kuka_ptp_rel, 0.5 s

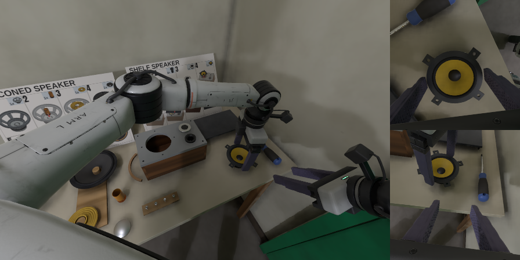R joints 12 46 -16 134 -128 78 6, 441 -171 115, 50 41 -76, 64 -77 1, 60. L joints 85 -2 -97 59 -91 82 -9, 520 -37 60, 0 1 -100, -94 -35 0, 111. Torso joints 366. Base. Head 18 46. Camera 147 25 536, 66 22 -72, 31 -95 0

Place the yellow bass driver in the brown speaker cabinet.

R: PTP_REL {A1 -0.06, A2 0.03, A3 0.02, A4 0.12, A5 -0.04, A6 0.00, A7 0.06}
L: PTP_REL {A1 1.87, A2 1.22, A3 1.16, A4 2.14, A5 0.95, A6 1.38, A7 2.18}
L: GRIP(98.0)
